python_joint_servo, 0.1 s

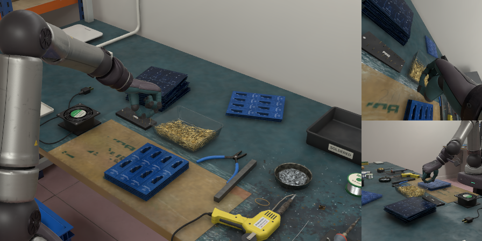R joints -29 28 -2 94 -54 45 64, 588 142 67, 1 -34 -94, 99 -12 5, 0, tips 18 40 107, 19 51 108, 7 45 62, -10 42 56, -22 41 51. Torso joints 475. Base. Camera -263 -746 821, 63 57 -53, 67 -74 -1
arm.servo_j([-0.507, 0.493, -0.043, 1.641, -0.942, 0.778, 1.111])
arm.gripper.move(0.000)
arm.move_thumb(0.018, 0.040, 0.107)
arm.move_index(0.019, 0.051, 0.108)
arm.move_middle(0.007, 0.045, 0.062)
arm.move_ring(-0.010, 0.042, 0.056)
arm.move_little(-0.022, 0.041, 0.051)
torso.move(0.475)
base.move(0.000, 0.000, 0.000)

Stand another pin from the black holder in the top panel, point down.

arm.servo_j([-0.432, 0.383, -0.087, 1.808, -0.978, 0.659, 1.078])
arm.move_thumb(0.022, 0.062, 0.090)
arm.move_index(0.024, 0.031, 0.092)
arm.move_ring(-0.010, 0.043, 0.055)
arm.move_little(-0.021, 0.040, 0.052)
